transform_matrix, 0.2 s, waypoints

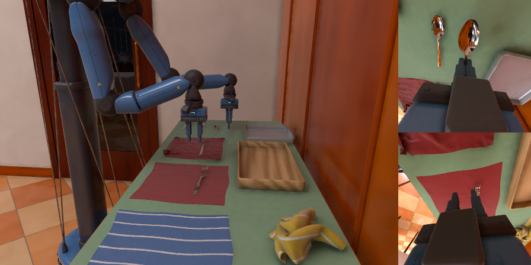R 428 -142 124, 0 0 -100, 100 1 0, 30. L 539 387 62, 0 0 -100, 100 3 0, 6. Base. Camera 597 -1183 468, -14 95 -29, 99 14 -1
right matrix: -0.011 1.000 -0.003 0.428 1.000 0.011 0.003 -0.142 0.003 -0.003 -1.000 0.124; gripper: 0.030
left matrix: -0.034 0.999 -0.001 0.539 0.999 0.034 0.001 0.387 0.001 -0.001 -1.000 0.062; gripper: 0.006
base: 0.000 0.000 0.000

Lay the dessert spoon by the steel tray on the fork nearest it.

right matrix: -0.011 1.000 -0.004 0.428 1.000 0.011 0.001 -0.142 0.001 -0.004 -1.000 0.124
left matrix: -0.033 0.999 -0.001 0.534 0.999 0.033 0.001 0.371 0.001 -0.001 -1.000 0.067; gripper: 0.005
